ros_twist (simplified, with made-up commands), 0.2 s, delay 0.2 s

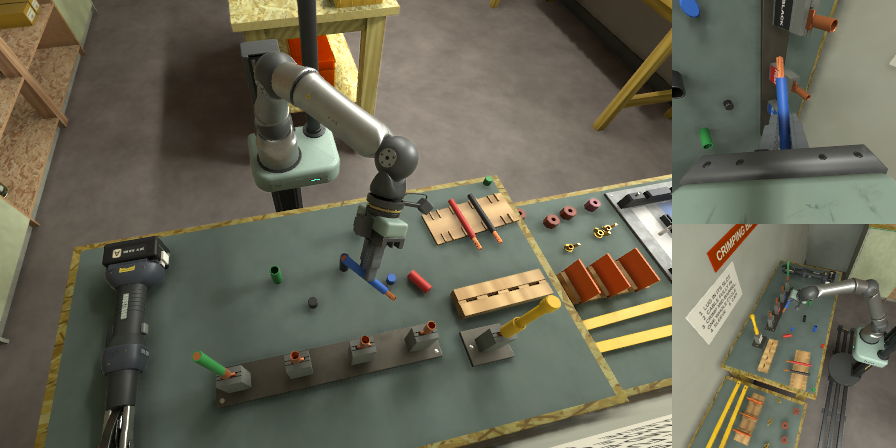R 698 131 1309, 59 -33 -74, 81 23 54, 15. Base. Camera 958 6 1938, -51 12 -85, 21 98 1

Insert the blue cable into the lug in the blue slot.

twist: {linear: {x: 0.079, y: -0.111, z: 0.071}, angular: {x: -0.54, y: 0.09, z: 0.51}}
gripper: {position: 0.000}
cmd_vel: {linear: {x: 0.000, y: 0.000}, angular: {z: 0.00}}
